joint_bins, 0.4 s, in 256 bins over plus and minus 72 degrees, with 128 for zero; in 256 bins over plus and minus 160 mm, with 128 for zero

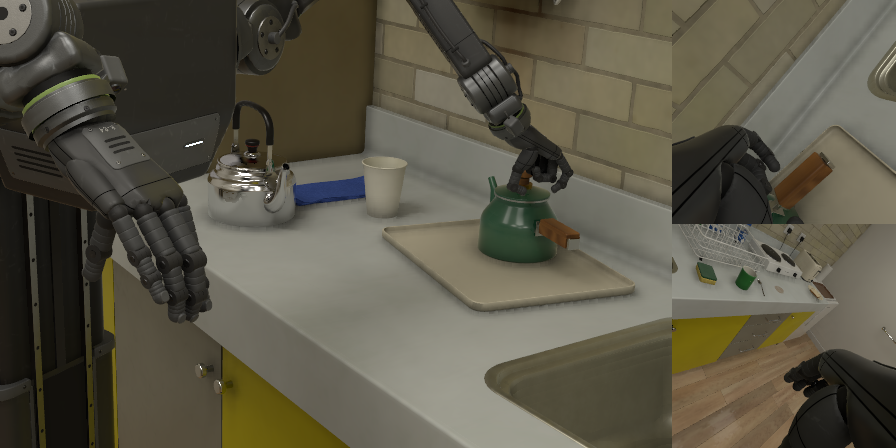R joints 23 91 -3 119 -98 75 -149, 446 -387 337, 0 0 -100, 100 0 0, 81, tips 13 -10 103, 18 89 104, 3 90 105, -11 90 102, -24 88 86. L joints 3 119 -52 106 48 -26 100, 342 624 147, 1 0 -100, -61 -79 -1, 28, tips 12 -11 91, 13 -67 91, 5 -36 61, -8 -34 52, -18 -33 48. Torso joints 849. Base. Camera 946 -929 626, -50 80 -31, 84 54 4

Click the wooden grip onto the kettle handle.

128 127 128 128 127 129 128 255 128 128 128 128 128 128 128 128 128 128 128 128 128 128 128 132 134 126 138 125 125 134 90 128 128 128 128 128 128 128 128 128 128 128 130 128 128 128 128 128 128 128
